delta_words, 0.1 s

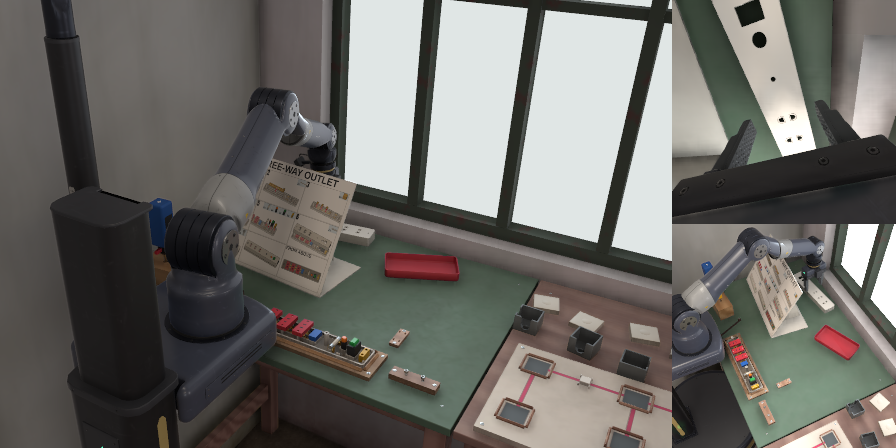R -5 820 1701, 8 100 -4, 37 0 93, 74. Base. Camera 882, 1 45 89, 100 -3 0

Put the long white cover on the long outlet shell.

R left 3 down 7 away 3 tipaway 0 B500500500
